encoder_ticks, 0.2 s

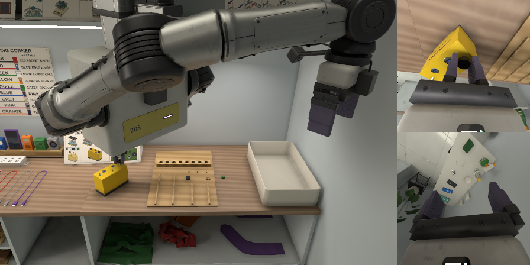R joints 122 0 -104 54 -56 98 -128, 579 31 723, 0 0 -100, 0 100 0, 94. L joints -50 29 -92 86 -56 -71 74, -388 137 128, 0 0 -100, 70 71 0, 25. Torso joints 585. Base. Camera 735 -486 944, -60 64 -47, 72 69 2
3433,2052,863,2667,1405,3163,597,94,1474,2381,1006,3022,1412,1245,2888,25,585,0,0,2048

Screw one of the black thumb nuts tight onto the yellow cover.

3433,2052,863,2667,1405,3163,597,94,1478,2377,1009,3010,1414,1252,2892,0,585,0,0,2048
